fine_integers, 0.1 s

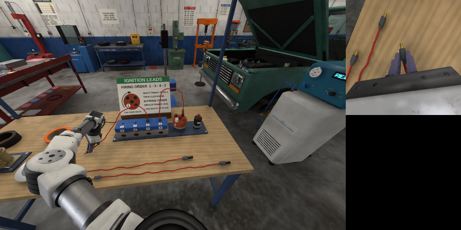R 697 485 59, -29 38 -88, 75 66 5, 15. Base. Camera 256 -3 656, 79 -3 -62, -4 -100 0
69674,48466,5920,-10883,-24554,-3373,1456,0,0,0

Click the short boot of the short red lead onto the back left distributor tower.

69920,42787,9546,-10362,-26354,-3130,14,-5,-8,-1
